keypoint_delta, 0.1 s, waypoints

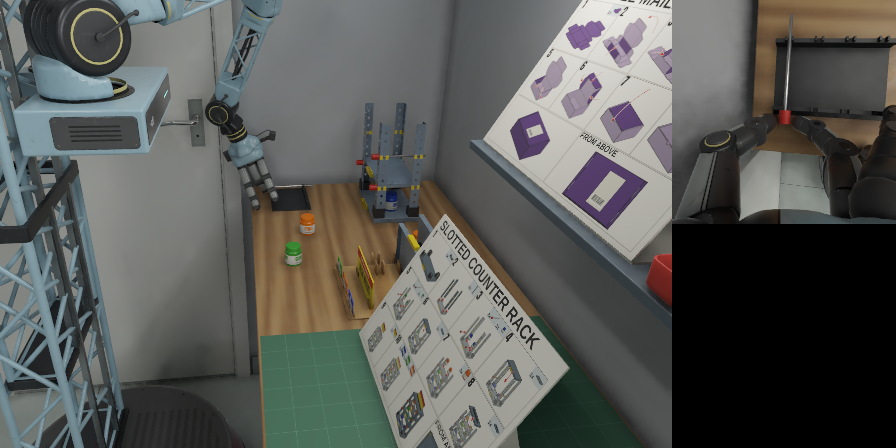R -200 681 1595, 39 91 17, 17 11 -98, 20, tips 0 -23 176, 30 124 157, 0 21 178, -30 123 159. Base. Camera 1509, 1 45 89, 100 -3 0

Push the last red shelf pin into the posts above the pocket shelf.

R504499500498501506500502497t500500500i500500501m500500500r500501498 B501500500
